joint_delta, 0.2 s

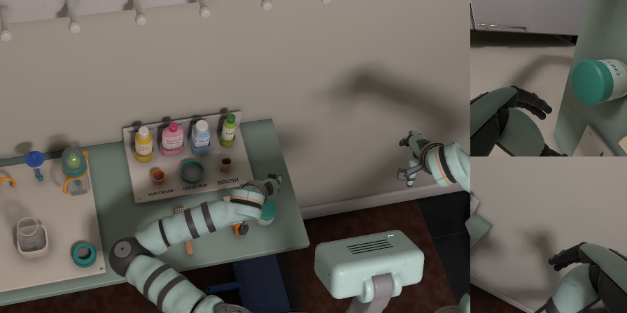R joints 144 73 -77 110 -118 115 -149, 464 -135 361, 0 0 -100, 100 0 0, 81, tips 13 -10 103, 18 89 104, 3 90 105. L joints 60 63 -36 131 70 -83 13, 538 154 81, 60 26 -76, -34 94 5, 65, tips 13 -1 105, 17 -78 106, 4 -78 105. Torso joints 137. Base. Camera -267 387 1682, 48 -10 -87, 0 -99 11

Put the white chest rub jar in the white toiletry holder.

L507521513528601516514499t500500500i500500500m500500500 B500500500
